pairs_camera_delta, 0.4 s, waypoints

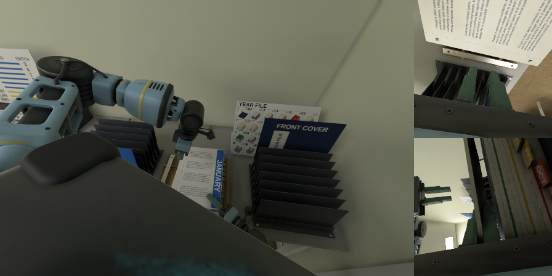R 12 238 588, -67 -52 53, 1 71 71, 5. L -103 66 597, -29 65 70, -13 70 -70, 21. Base. Head 30 45. Camera 681, 0 -71 -71

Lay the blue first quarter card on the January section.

R: position x=-1 y=+3 z=+2 rotation rx=+0.0 ry=+2.8 rz=-2.8 grip=-5 | L: position x=-63 y=-28 z=-26 rotation rx=-4.6 ry=+3.9 rz=-4.8 | base forward=+0 left=+0 turn_left=+0.0
